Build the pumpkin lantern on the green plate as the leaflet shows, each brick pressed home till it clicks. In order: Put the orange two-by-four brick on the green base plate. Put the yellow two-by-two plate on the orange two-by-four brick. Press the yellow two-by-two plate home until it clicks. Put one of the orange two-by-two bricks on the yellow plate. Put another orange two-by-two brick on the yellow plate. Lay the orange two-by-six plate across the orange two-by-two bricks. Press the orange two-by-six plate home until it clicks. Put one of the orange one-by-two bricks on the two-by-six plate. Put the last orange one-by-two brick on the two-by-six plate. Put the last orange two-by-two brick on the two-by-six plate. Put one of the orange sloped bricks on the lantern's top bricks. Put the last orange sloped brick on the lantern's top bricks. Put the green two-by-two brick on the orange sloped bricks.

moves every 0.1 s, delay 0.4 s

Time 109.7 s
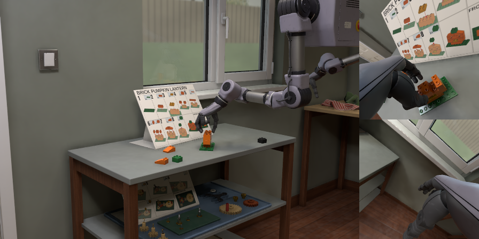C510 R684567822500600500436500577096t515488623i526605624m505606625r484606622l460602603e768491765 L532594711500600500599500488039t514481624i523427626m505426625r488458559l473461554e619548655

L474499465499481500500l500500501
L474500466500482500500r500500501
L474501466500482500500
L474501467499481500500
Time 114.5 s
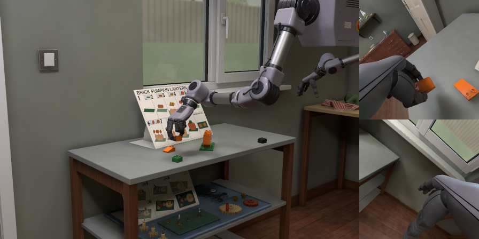C510 R684567821500600500436500577096t515488623i526605624m505606625r484606622l460602603e768492765 L498594673499600499579501562026t515474624i522433625m505434625r488457556l472460551e582541637

L527496534500519500500
L528496535501519499500
L528497535501519499500
L529497535501519500500
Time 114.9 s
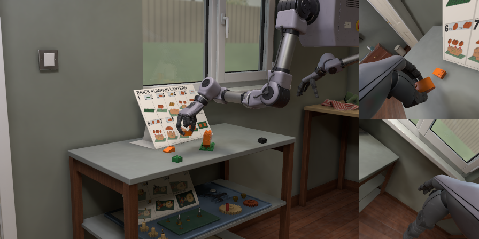C510 R684567821500600500436500577096t515488623i526605624m505606625r484606622l460602603e768492765 L509591687499600500593501536026t515475624i522433625m505434625r488457556l472460551e594545642

L529498535501518500500
L528500533500516500500
L522503526500513500500
L516505518501509500500
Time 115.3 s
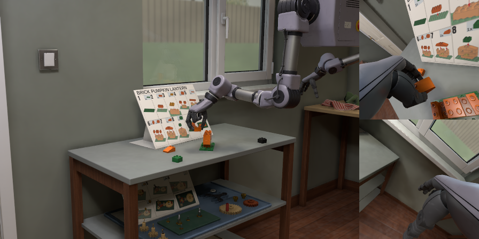C510 R684567821500600500436500577096t515488623i526605624m505606625r484606622l460602603e768492765 L522590703499600500600501508026t515475624i522433625m505434625r488457556l472460551e606548649

L508503508501505500500
L502501502
hold
hold
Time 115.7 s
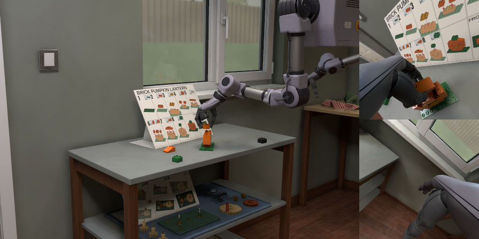C510 R684567822500600500436500577096t515488623i526605624m505606625r484606622l460602603e768492765 L532590715499600500599501486026t515475624i522433625m505434625r488457556l472460551e618548658

hold
L500503499500501499500
L500505499500503499500
L499506499500503500500
L500505500
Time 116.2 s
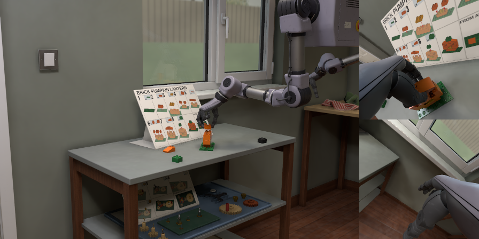C510 R684567821500600500436500577096t515488623i526605624m505606625r484606622l460602603e768492765 L534591717499600500599501483026t515475624i522433625m505434625r488457556l472460551e620548659

L500504500
L500504500t502470489i499515496m500514494
L500504499t504460482i498520493m500519491
L501503499t505459481i498521492m500520490
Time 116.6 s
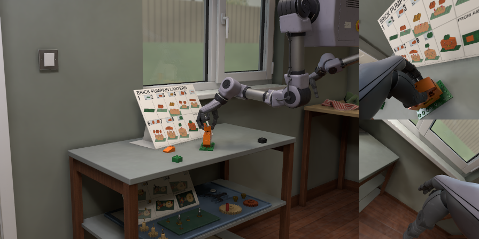C510 R684567821500600500436500577096t515488623i526605624m505606625r484606622l460602603e768492765 L533593716500600500598500480026t515475624i522433625m505434625r488457556l472460551e619548658

L502504499t505458481i498523492m500522490
L502506499
L503508498
L503510498
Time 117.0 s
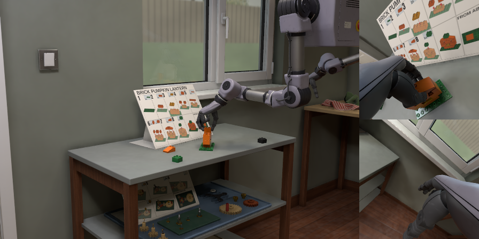C510 R684567822500600500436500577096t515488623i526605624m505606625r484606622l460602603e768492765 L534594716500600501598501480025t514474624i522433625m505434625r488457556l472460551e619548658

L504512497
L505513496
L506513496
L506513495
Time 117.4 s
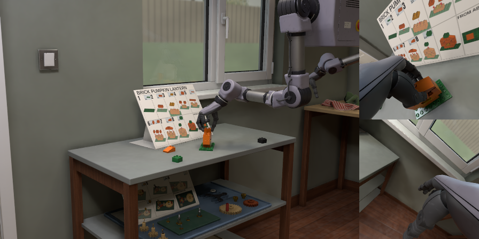C510 R683567822500600500436500577096t515488623i526605624m505606625r484606622l460602603e768492765 L534595716499600501598501480025t514474624i522433625m505434625r488457556l472460551e620548657

L505513496
L504513497
hold
hold
L505513496
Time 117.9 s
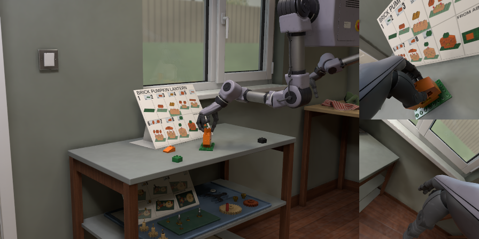C510 R683567822500600500436500577096t515488623i526605624m505606625r484606622l460602603e768492765 L534595716498600501598502480025t514473624i522433626m505434625r488457556l472460551e620548657

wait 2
L503509498
L502505499t504468487i499518494m500517493
L501503499t501488497i499506498m500506498
L500501500t500501500i500499500m500501500
Lm500499500
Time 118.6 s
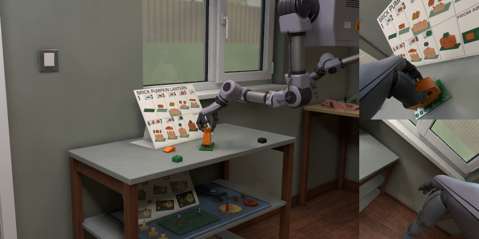C510 R683567822500600500436500577096t515488623i526605624m505606625r484606622l460602603e768492765 L534595716498600501598502480025t514474624i522433625m505434625r488457556l472460551e620548657

hold
Lt500500499i500499500m500499500
L500499500t500502500i500497500m500497500
L500491500t500506500i501494500m500493500r500501503l500501502
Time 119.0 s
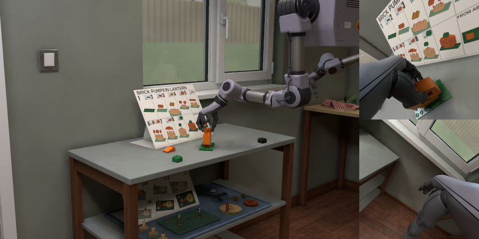C510 R683567822500600500436500577096t515488623i526605624m505606625r484606622l460602603e768492766 L533595716500600501598501480028t515475624i522432625m505433625r488457556l472460551e619548658

L499482498t500503501i500497500m500496500r500501505l500501504
L494481488500504500500t500504500i500496500m500495500r500501505l500501504
L486486476500509500500r500501505l500501505
L475496467500513500500m500498500r500501504l500501504
L467507466500515500500r500501504l500501503
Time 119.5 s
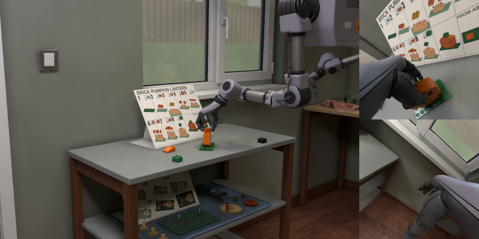C510 R684567821500600500436500577096t515488623i526605624m505606625r484606622l460602603e768491765 L534594716500600500598500480035t514479624i523428626m505429625r488457557l472460551e619548658

L462513469500516500500
L458516473500517500500l500500501
L455517480500517500500
L454517485500516500500
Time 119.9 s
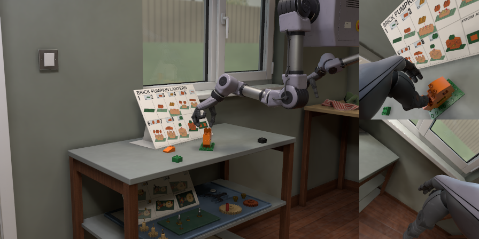C510 R684567821500600500436500577096t515488623i526605624m505606625r484606622l460602603e768491766 L528588707500600501595501469043t514482624i523425626m505424625r489459563l473462558e611548645

L455515490501514500500
L459515494501513501500
L469515498500510501500
L481513501500506501500
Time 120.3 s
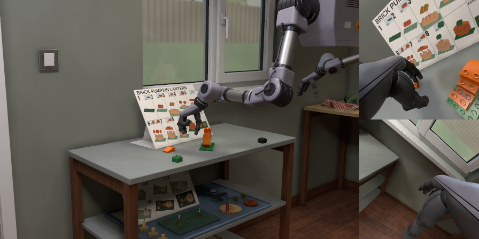C510 R684567821500600500436500577096t515488623i526605624m505606625r484606622l460602603e768491765 L510595696500600500584500446043t514482624i523424626m505424625r489459566l473462559e590541627

L492508502
L498503501500501500500
hold
hold
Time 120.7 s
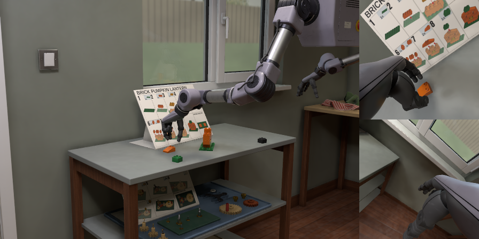C510 R683567821500600500436500577096t515488623i526605624m505606625r484606622l460602603e768492765 L493601693500600500572500431043t514482624i523424626m505424625r489459566l473462559e575536630

L498506501500499500500
L497512501
L497514502
L499514501t501499501i500503500m500502500
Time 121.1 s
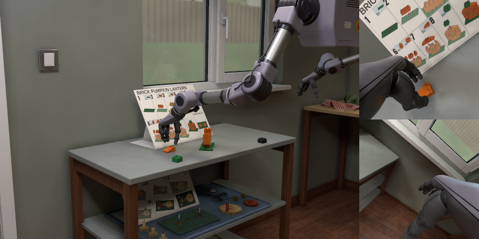C510 R684567821500600500436500577096t515488623i526605624m505606625r484606622l460602603e768492765 L491603693500600501570500429043t514482624i523424626m505424625r489459566l473462559e573536632

L500514500t501495501i499506500m500505500
L500513500t500492500i499506500m500509500
L500507500t500494500i499506500m500505500
L500502500t500495500i499506500m500505500
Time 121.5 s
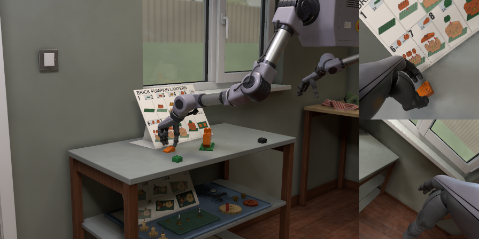C510 R684567822500600500436500577096t515488623i526605624m505606625r484606622l460602603e768492765 L490607694500600501571500429043t514482624i523424626m505424625r489459566l473462559e573537636

Lt501494499i500504499m500504499
Lt502477493i499511497m500511496r500500498l500500498
Lt504464485i499518493m500517492r500500497
Lm500516493r500500497l500500497
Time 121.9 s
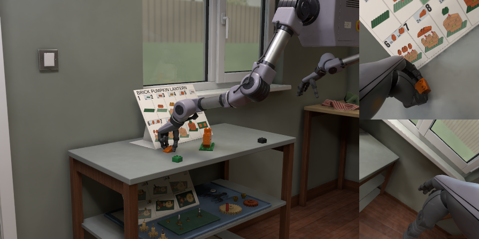C510 R684567822500600500436500577096t515488623i526605624m505606625r484606622l460602603e768492765 L490612694500600501571500429030t515476625i522431626m505431626r489459566l473462559e573538639

Lt503467487i498519494m500517493r500500497
Lt503468487r500500497l500500498
L500498500t503470489i499517495m500516494r500500497l500500498
L500491500t504473491i499515496m500514495r500499497l500500498
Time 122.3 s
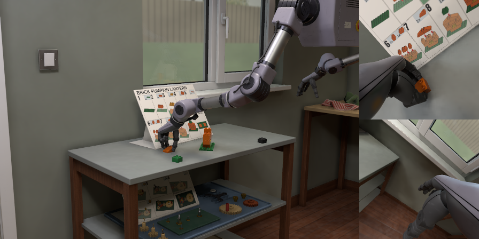C510 R684567821500600500436500577096t515488623i526605624m505606625r484606622l460602603e768492765 L490612694500600501571500429026t515474624i522433626m505433625r489459564l473462558e573538639

L501482500500499500500t503476492i499514496m500513495r500499497l500499498
L507474502500496500500t503479494i499512497m500511496l500499498
L516470505500492500500t502481495r500499498l500499498
L528473509500488500500t502482495i499511497m500510497l500499498
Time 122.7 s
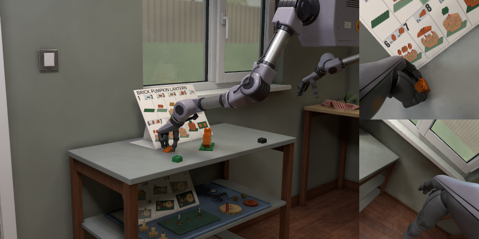C510 R684567821500600500436500577096t515488623i526605624m505606625r484606622l460602603e768492765 L490612694500600501571500429026t514474624i522433625m505433625r489459560l473462555e573538638

L538477512500484500500i499510497m500509497r500499499
L543481514500483500500l500499499
L542483514500483499500t503479494i499511497m500510496
L542484514500483499500t503478494i499512497m500511496
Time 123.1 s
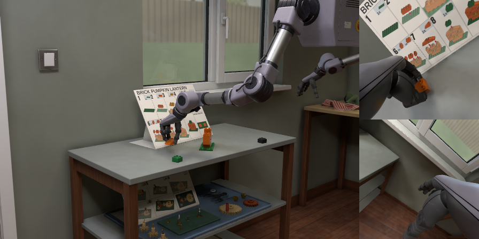C510 R683567821500600500436500577096t515488623i526605624m505606625r484606622l460602603e768491765 L493602695500600501575501434026t514474624i522433626m505433625r488458557l473461552e576538632

L542485513500483500500t503477493
L541488513499484500500i499512496
L537491513499486499500
L529497510500490499500
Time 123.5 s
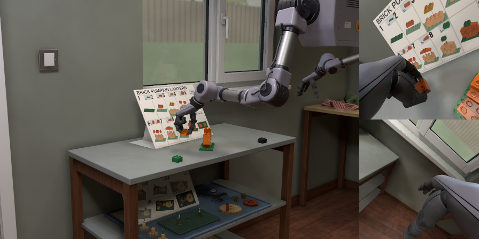C510 R684567821500600500436500577096t515488623i526605624m505606625r484606622l460602603e768492765 L510593700499600501589501454026t515475624i522433626m505433625r488457556l472460551e592543633

L520503506500493499500
L509503503t503475492i499513496m500512495
L502501502
hold
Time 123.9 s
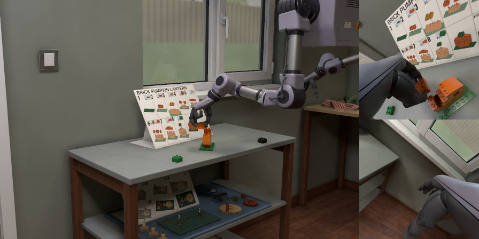C510 R684567822500600500436500577096t515488623i526605624m505606625r484606622l460602603e768492765 L527587705499600501597501476026t515475624i522434625m505433625r488457556l472460551e611548645

hold
hold
L500503500
L500505500
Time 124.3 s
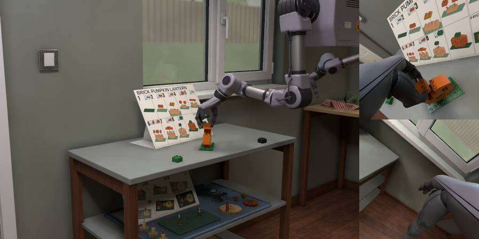C510 R684567822500600500436500577096t515488623i526605624m505606625r484606622l460602603e768492765 L532587707500600500598500482026t515475624i522434625m505434625r488457556l472460551e618548649

L500508499
L500509500
L500508501
L500507502
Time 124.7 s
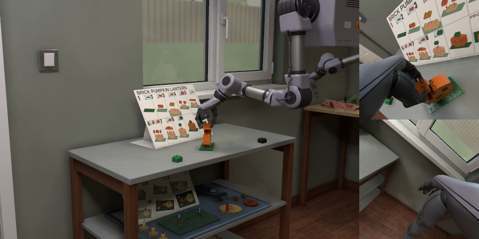C510 R684567821500600500436500577096t515488623i526605624m505606625r484606622l460602603e768492765 L532588707500600500598500482026t515474624i522434625m505434625r488457556l472460551e618548649

L500506502
L500504501
L500503501
L500503500t503470489i499515495m500514494
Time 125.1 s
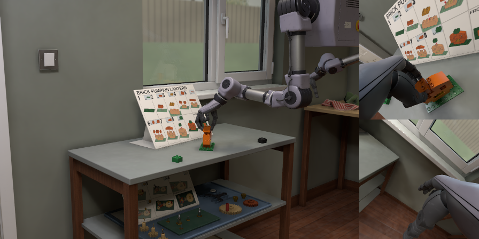C510 R684567821500600500436500577096t515488623i526605624m505606625r484606622l460602603e768492765 L532592707500600500598500482026t515474624i522434625m505434625r488457556l472460551e618548649

L501503500t505460482i498521493m500519492
L501503499t505458481i498522492m500520491
L501504499i498523492m500521491
L502506498
